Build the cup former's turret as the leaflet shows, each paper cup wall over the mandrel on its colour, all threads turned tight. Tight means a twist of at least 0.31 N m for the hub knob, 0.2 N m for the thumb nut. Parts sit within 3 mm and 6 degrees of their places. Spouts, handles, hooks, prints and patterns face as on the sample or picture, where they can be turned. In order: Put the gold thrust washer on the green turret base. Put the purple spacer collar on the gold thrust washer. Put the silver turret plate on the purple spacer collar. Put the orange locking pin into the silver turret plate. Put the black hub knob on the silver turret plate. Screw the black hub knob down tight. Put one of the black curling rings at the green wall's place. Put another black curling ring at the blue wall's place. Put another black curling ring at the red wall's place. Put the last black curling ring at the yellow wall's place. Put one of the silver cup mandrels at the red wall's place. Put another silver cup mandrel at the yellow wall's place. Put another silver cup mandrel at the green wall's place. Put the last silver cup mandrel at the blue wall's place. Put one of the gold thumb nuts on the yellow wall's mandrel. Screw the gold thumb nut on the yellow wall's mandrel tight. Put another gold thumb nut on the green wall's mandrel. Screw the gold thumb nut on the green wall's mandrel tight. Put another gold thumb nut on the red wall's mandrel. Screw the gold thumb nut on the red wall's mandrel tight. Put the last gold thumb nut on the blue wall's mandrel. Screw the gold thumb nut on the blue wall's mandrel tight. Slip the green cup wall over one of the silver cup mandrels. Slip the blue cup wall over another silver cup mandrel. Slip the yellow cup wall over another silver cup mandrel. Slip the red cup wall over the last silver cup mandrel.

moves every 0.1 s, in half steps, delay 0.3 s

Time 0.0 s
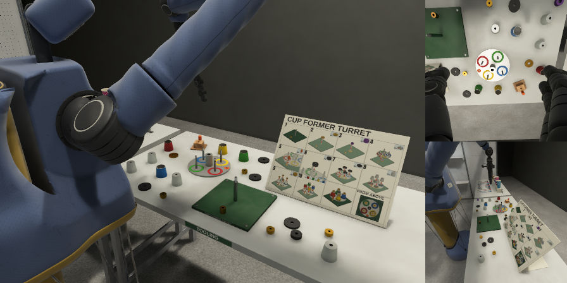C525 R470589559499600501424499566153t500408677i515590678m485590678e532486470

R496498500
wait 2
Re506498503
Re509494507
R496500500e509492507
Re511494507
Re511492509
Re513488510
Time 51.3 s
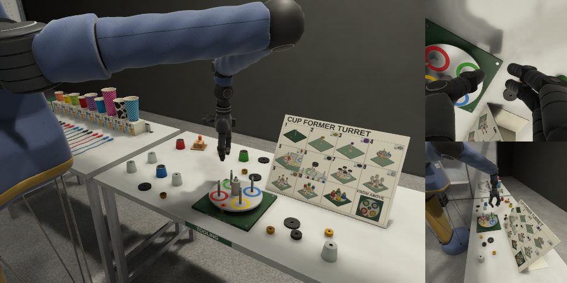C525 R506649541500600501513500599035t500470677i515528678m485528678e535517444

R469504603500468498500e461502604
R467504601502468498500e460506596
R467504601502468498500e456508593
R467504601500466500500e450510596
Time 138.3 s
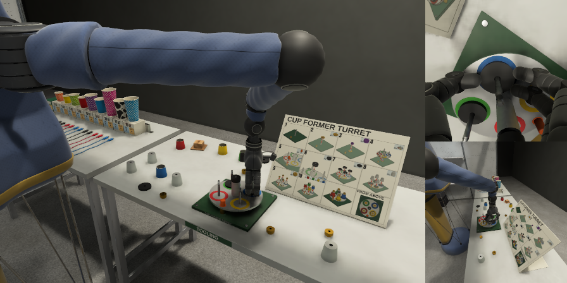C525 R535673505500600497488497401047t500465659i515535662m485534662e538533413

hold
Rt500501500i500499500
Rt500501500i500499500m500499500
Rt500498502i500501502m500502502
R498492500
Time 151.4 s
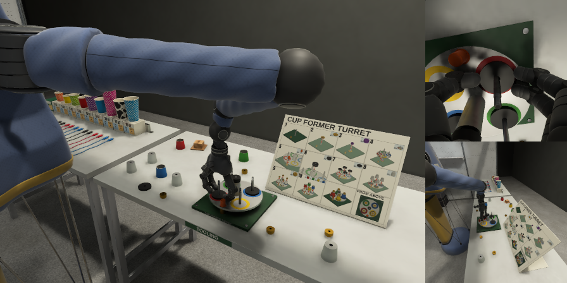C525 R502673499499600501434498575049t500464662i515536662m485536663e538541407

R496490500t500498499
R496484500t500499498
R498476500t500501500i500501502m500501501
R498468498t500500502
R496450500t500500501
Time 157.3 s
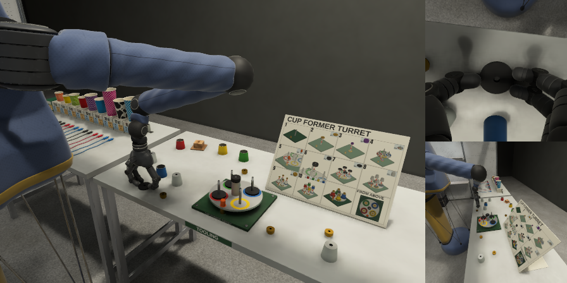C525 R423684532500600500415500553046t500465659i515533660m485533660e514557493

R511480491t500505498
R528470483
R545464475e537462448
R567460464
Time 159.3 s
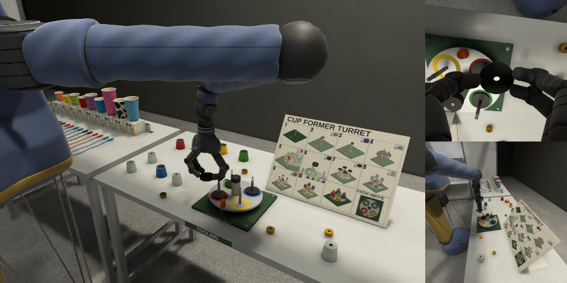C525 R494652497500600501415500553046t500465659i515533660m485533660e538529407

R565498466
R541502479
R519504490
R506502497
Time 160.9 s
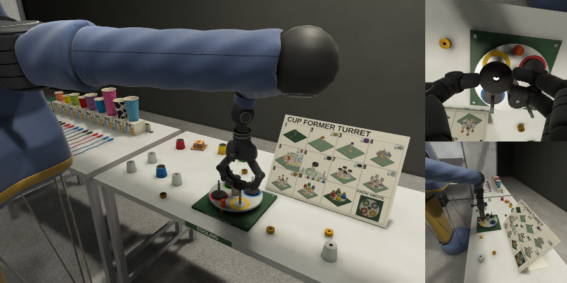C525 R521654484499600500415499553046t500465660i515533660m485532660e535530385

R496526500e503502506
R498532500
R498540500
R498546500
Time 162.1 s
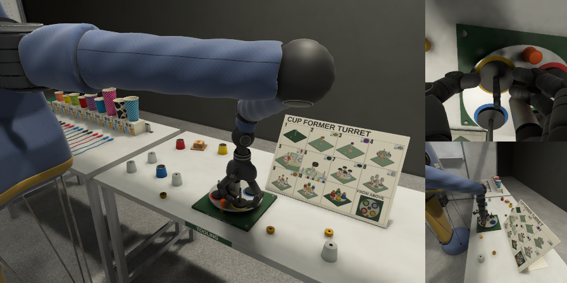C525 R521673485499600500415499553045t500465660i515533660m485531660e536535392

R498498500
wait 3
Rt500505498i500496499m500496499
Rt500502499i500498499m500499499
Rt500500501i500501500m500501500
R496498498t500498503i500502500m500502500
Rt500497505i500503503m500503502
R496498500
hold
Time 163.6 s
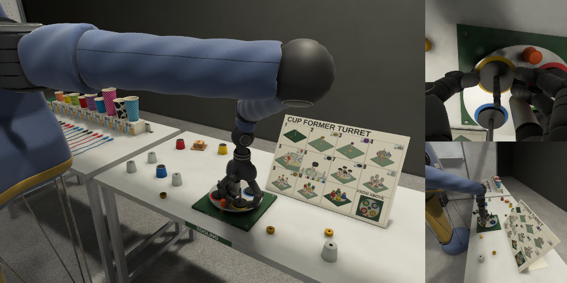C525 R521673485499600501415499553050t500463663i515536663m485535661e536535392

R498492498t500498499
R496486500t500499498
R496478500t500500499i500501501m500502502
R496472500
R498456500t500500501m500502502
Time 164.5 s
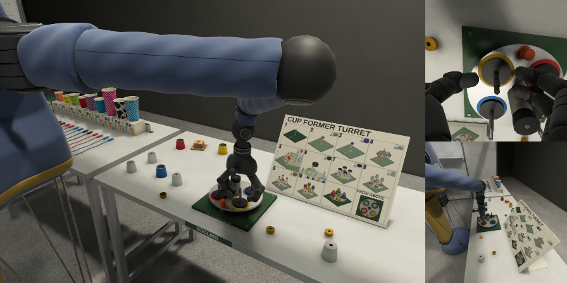C525 R522665485499600501415499553053t500462662i515537664m485537663e536534389

R498462500
R498480500
hold
hold
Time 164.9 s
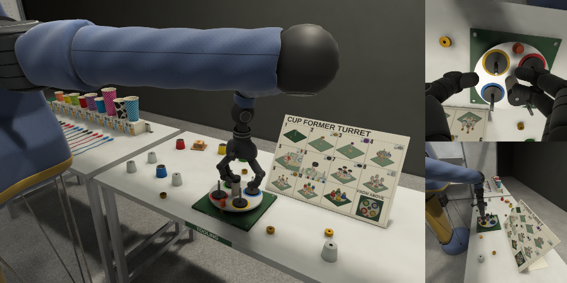C525 R521652485500600501415500553053t500462662i515537664m485537664e535529386

hold
hold
Rt500496504i500505505m500505505
Rt500481513i500520513m500519513
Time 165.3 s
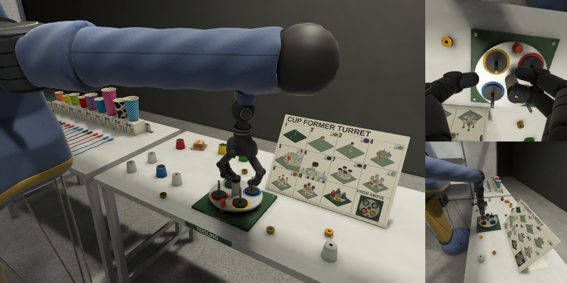C525 R521651485500600500415500553053t500462662i515537664m485537664e535528386

Rt500462516i500538515m500538515
Rt500458510i500544509m500544509
Rt500470502i500528502m500528502
Rt500485498i500515498m500515498
Rt500492498i500506499m500506499
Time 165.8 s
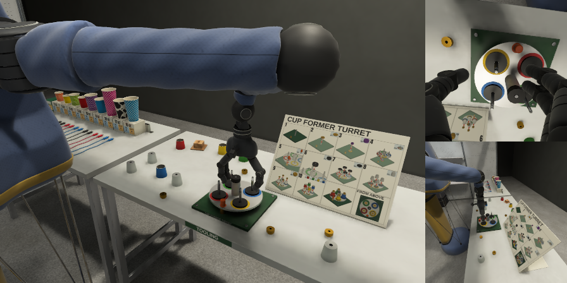C525 R521651485500600500415500553111t500433678i515567679m485567679e535528386

Rt500494498
Rt500497499
Rt500503500i500497500m500497500
R494494501t500512500i500489500m500489500
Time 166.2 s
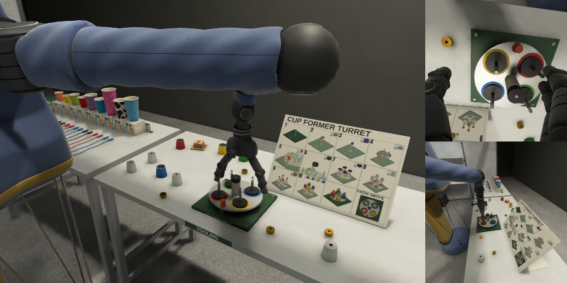C525 R521651485500600500415500553153t500410677i515590678m485590678e535528386

R491490505t500513500i500489500m500489500
R487488508t500511499i500490499m500490499
R482488512t500508500i500490500m500490500
R475490519t500506500i500489500m500489500
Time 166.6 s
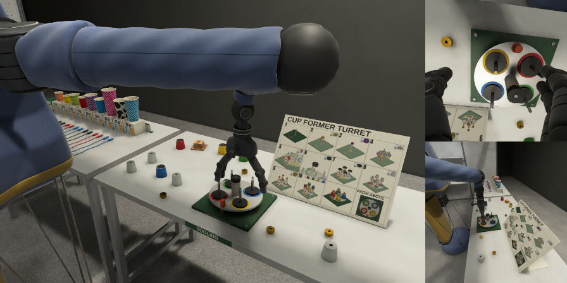C525 R521650485500600500415500553145t500416677i515583679m485583679e535528386

R469490524t500505500i500489500m500489500
R462492530t500506500i500489500m500489500
R455494535t500507500i500489500m500489500e509492543
R451496540t500508500i500489500m500489500
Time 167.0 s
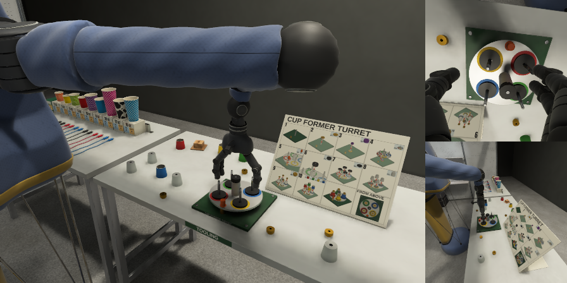C525 R517649489500600500415500553121t500427677i515570678m485570678e535528389

R448498542t500508500i500489500m500489500
R446502542t500508500i500489500m500488500
R446500542t500508500i500488500m500488500
R446502542t500509500i500488500m500488500e502500561
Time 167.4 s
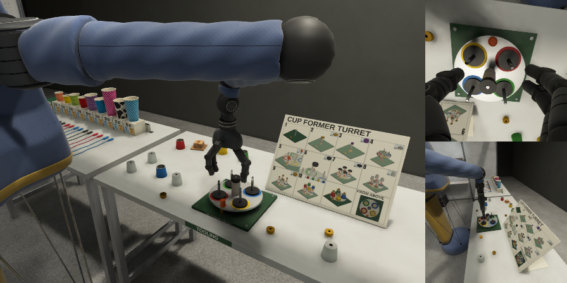C525 R508648496500600500415500553099t500435677i515557678m485556678e537526399

R446504542t500509500i500488500m500488500e502496561
R448504542t500509500i500489500m500489500
R448504542t500512500i500495500m500494500
R446510542t500512500i500496500m500496500
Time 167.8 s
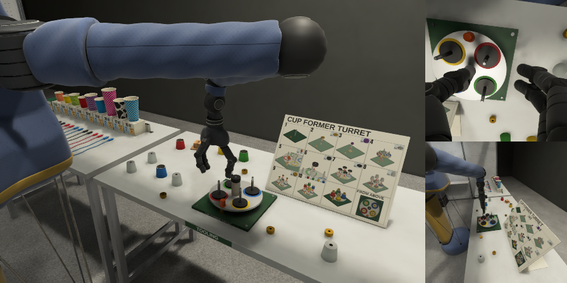C525 R497649506500600500415500553075t500445677i515543678m485542678e538527413

R446512542t500512500
R448512542t500501499i500496499m500497499
R448512542500498500500t500502500i500499500m500500499e492506567
R448510542t500502500i500498500m500499500
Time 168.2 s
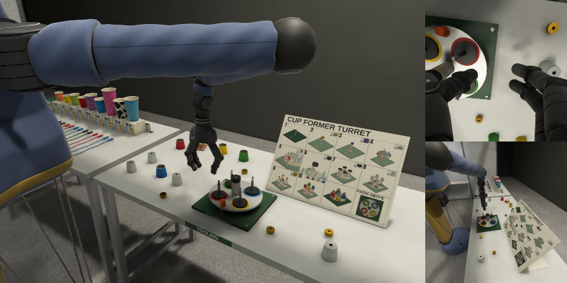C525 R487651515500600500415500553053t500459677i515535678m485534678e538528428

R448510542t500507499i500496499m500497499
R446512542t500501500i500501500m500501500
R449512540t500501500i500502500
R451514538m500502501
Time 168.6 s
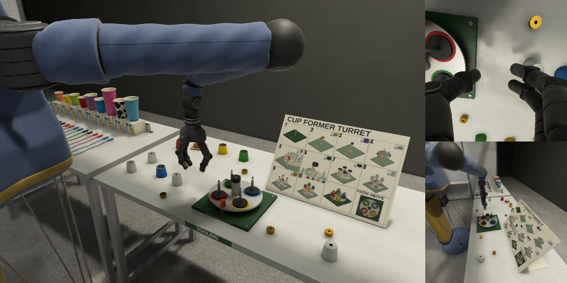C525 R476654524500600499415500553048t500463677i515533678m485533678e536529443

R453514538e483514556
R458514533e484508550
R464514528e487512539
R473514519
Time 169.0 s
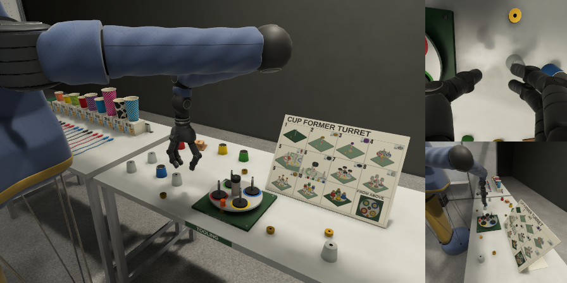C525 R466658533500600499415500553046t500465676i515533678m485533678e533533458

R480512514
R485510510
R489510507
R494504503
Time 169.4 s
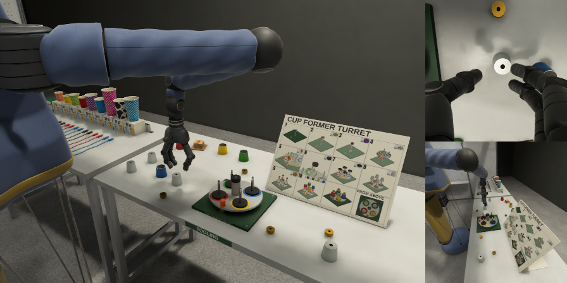C525 R460661538500600500415500553046t500465676i515533678m485533678e529535468

hold
hold
R494506497
R492514497
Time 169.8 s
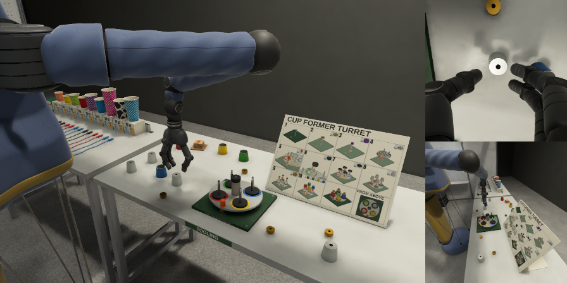C525 R458663539500600500415500553046t500465676i515533678m485533678e528537470

R492528497502500498500
R493538495
R493540495
R496532498
R498518500
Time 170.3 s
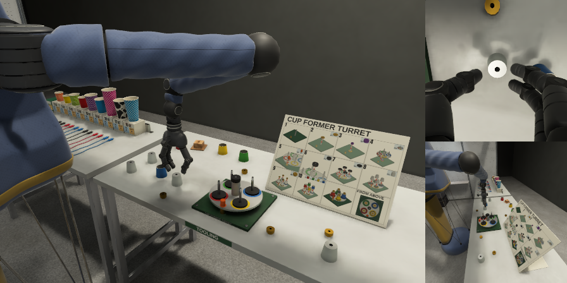C525 R457667539500600500415500553046t500465676i515533678m485533678e528539471

R498506500
R496500500
hold
hold
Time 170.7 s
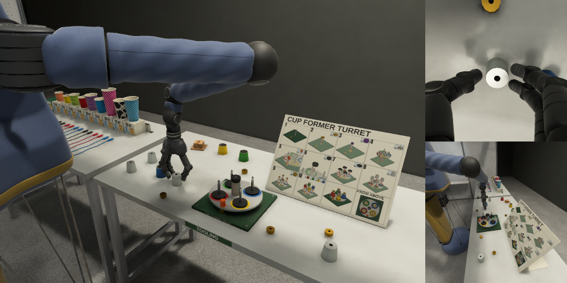C525 R457674539500600500415500553046t500465676i515533678m485533678e527544471

hold
Rt500504500i500495500m500495500
hold
Rt500504500m500495500
Rt500504500i500495500m500495500
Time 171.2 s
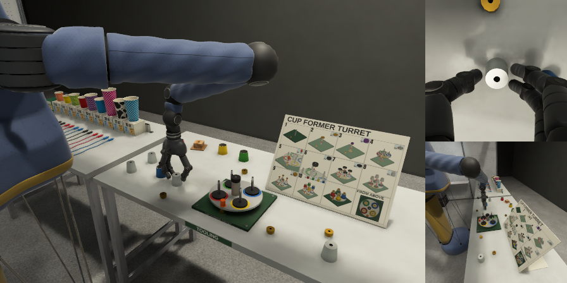C525 R457674539500600501415500553046t500465676i515533678m485533678e527545471

Rt500504500i500495500m500495500
Rt500504500m500495500
Rt500499500i500501500m500499500
Rt500504499i500497499m500497499
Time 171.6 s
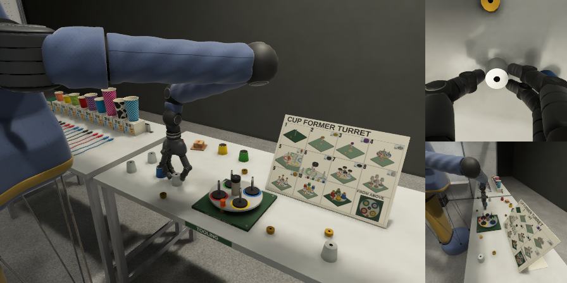C525 R457674539500600501415500553035t500470676i515527678m485527678e527545471

Rt500508498i500494498m500494498
Rt500510497i500492498m500493498
R498492498t500507498i500494499m500494498
R500484496t500508498m500493498e503486494
R509472489
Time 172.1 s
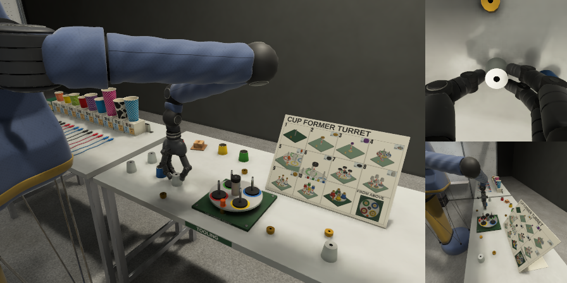C525 R457674539500600501415500553031t500472676i515526678m485525678e527545471

R523460479t500509498i500493498
R537452462500502500500t500510497i500492498m500492498
R551448450t500511496i500491497m500491497
R560446443498502500500m500490497
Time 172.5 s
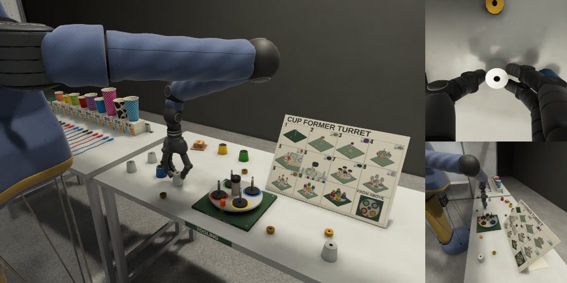C525 R459671537500600501415500553030t500472676i515526678m485525678e528542470

R562448441498502500500t500511496i500490497e526466403
R562450441498502500500e525462400
R564452441e519470400
R562450441500502500500
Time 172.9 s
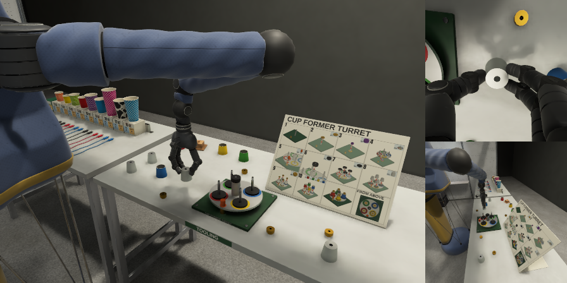C525 R470661526500600501416500554030t500473676i515525678m485525678e534536454

R564450439500504500500
R564452439e505474394
R564452439498502498500
R557462447498502498500
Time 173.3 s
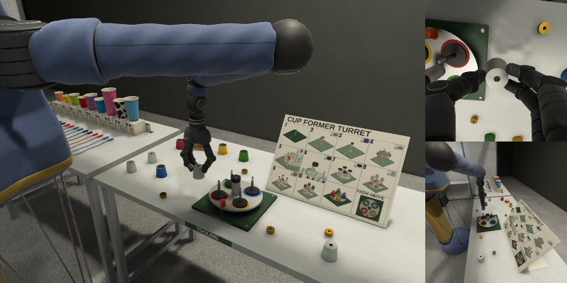C525 R484651514500600501417499555030t500473676i515525678m485524678e538529432

R546474453
R534484466498502500500
R521494480
R507500493
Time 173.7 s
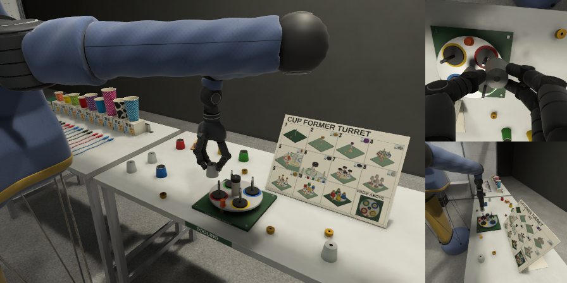C525 R497643502500600501417500556030t500473676i515525678m485524678e538525410

R500498498
hold
hold
hold
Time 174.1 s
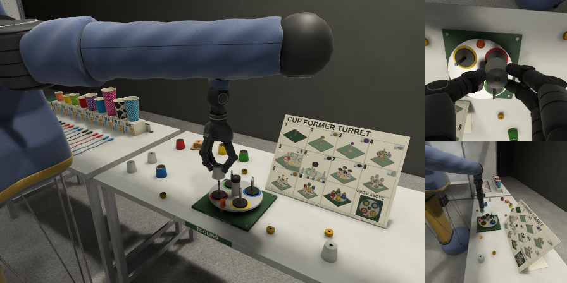C525 R502642498500600500418500557030t500473676i515525678m485524678e538525403

R498500500
R498506500
R498512502500500502500
R498516504
R498516502
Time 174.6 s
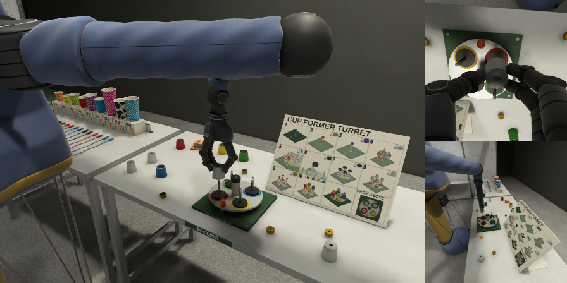C525 R502642498500600500418500557030t500473676i515525678m485524678e538525403

R498518500
R498522500
R496526500
R496536500
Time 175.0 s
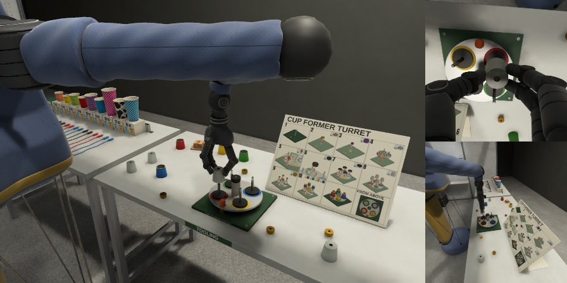C525 R502646498499600500418499557030t500473676i515525678m485524678e538527404

R496544500
R498542500e501514504
R498534500502500500500
R498520500
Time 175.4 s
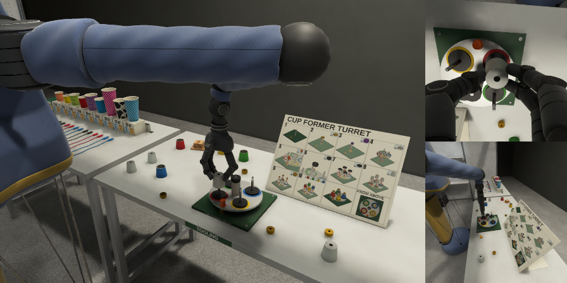C525 R502653498499600500418499557030t500473676i515525678m485524678e538530405

R496508500
R496500500
hold
hold
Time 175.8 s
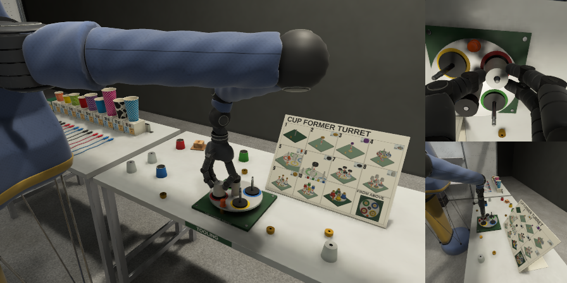C525 R502661498499600500418499557030t500473676i515525678m485524678e538532407

hold
Rt500506499i500495499m500495499
Rt500499500i500499500m500499500
Rt500498500i500501500m500502500
Rt500498500i500503500m500503500
Rt500497500i500504500m500504500
Rt500494500i500507500m500507500
Rt500496500
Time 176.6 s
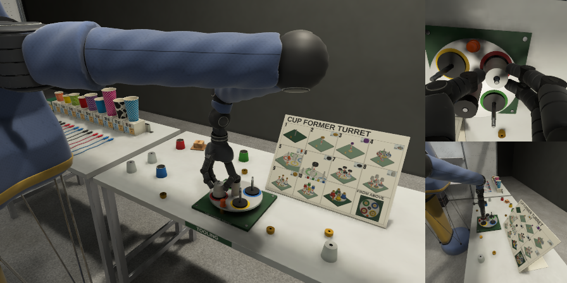C525 R502662498499600501418499557033t500470676i515526678m485526678e538533407

hold
hold
hold
hold
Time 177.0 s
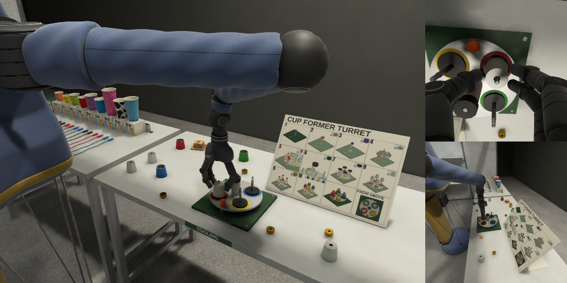C525 R502662498499600501418499557045t500466677i515533678m485532678e538533407

hold
R496490500
R496480500t500499500
R500464496
R507448491
R521442478
R539444465498498500500
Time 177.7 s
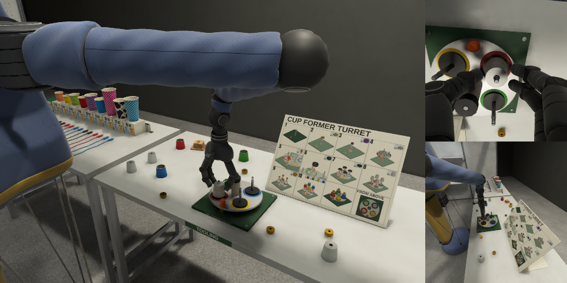C525 R502660498499600501418499557046t500466677i515534678m485533678e538532406

R555458450e489482426
R568476440500498500500
R577492435500496498500
R579498431
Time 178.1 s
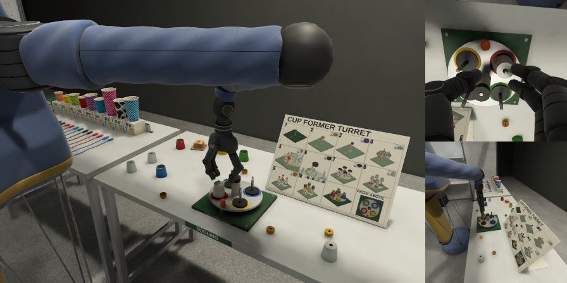C525 R507649494499600501418499557046t500465677i515534678m485533678e537529397

R577502431498498498500
R579506431498498500500
R579510433500496498500
R577514431500496498500
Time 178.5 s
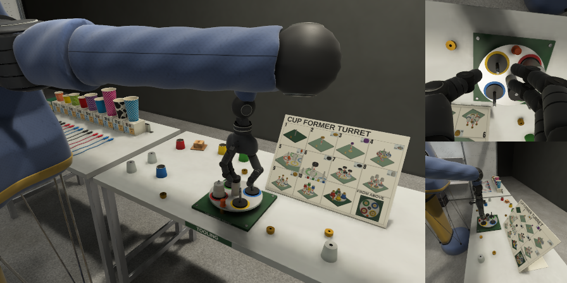C525 R523647481499600501416499555046t500465677i515534678m485533678e533528379

R577514431
R577514433500498498500
R577514431
R577516431498496498500
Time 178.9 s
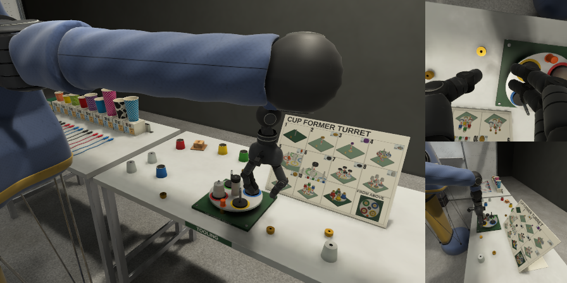C525 R541649466499600501415499553046t500465677i515534678m485533678e528530365

R577514433
R577514433500498498500
R577516433500498498500
R575516435500496496500
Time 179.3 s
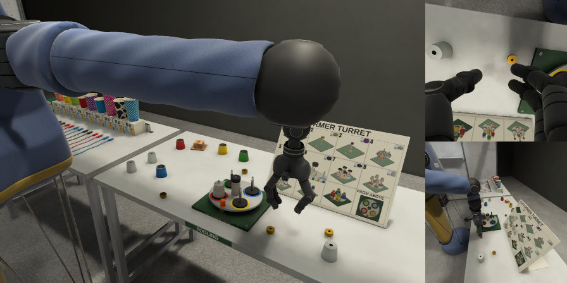C525 R558653451499600500414499551046t500465677i515534678m485533678e524532356

R568518440
R555520450
R538520467498498498500
R521518480
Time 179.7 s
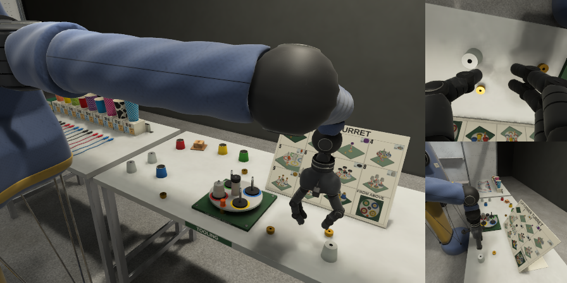C525 R575657437499600500413499549046t500465677i515534678m485533678e522533351

R507510491e507496509
hold
hold
hold
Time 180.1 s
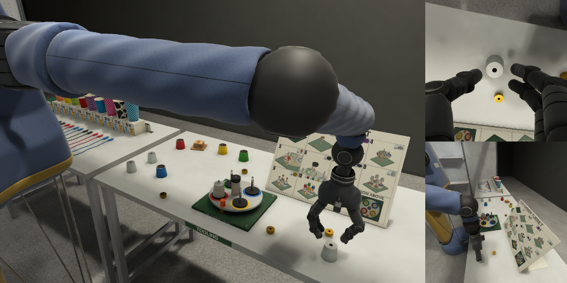C525 R585662429500600500412500548046t500465677i515534678m485533678e522533352

hold
hold
hold
R498496502
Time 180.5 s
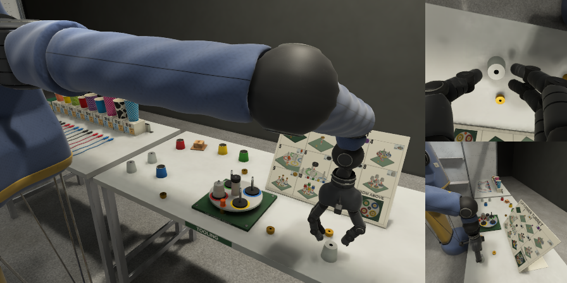C525 R585663428500600500412500548046t500465677i515534678m485533678e522532352

hold
hold
R496496500
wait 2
R498504502
R500514504
R501528504
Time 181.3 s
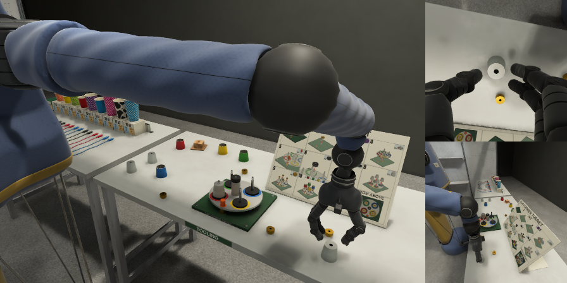C525 R585663429500600500412500548046t500465677i515534678m485533678e522532352

R501538504502500500500
R500538504
R498530500
R496518498500500500500
